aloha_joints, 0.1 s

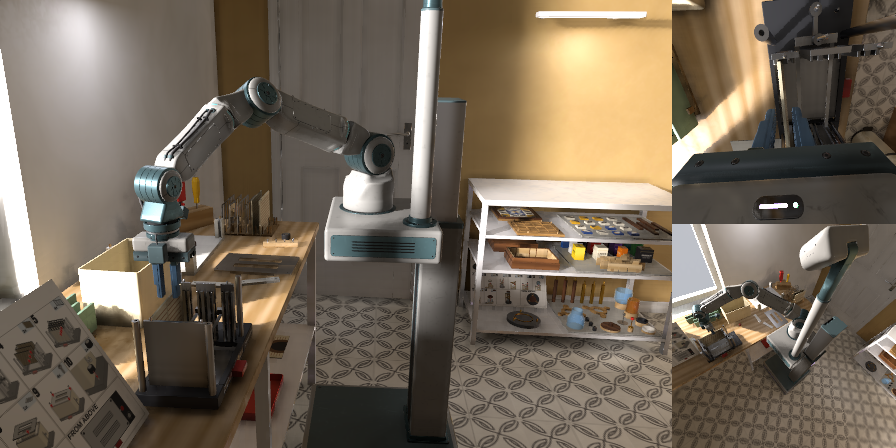R joints -35 62 33 65 -33 63 -20, 467 515 176, 0 -1 -100, -100 1 0, 20. Torso joints 598. Base. Camera 74 1491 623, 5 -96 -29, -100 -6 1
[-0.615, 1.089, 0.581, 1.127, -0.583, 1.091, -0.348, 0.18, 0.598, 0.000, 0.000, 0.000]

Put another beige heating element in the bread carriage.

[-0.518, 0.965, 0.596, 1.321, -0.565, 1.034, -0.355, 0.18, 0.598, 0.000, 0.000, 0.000]
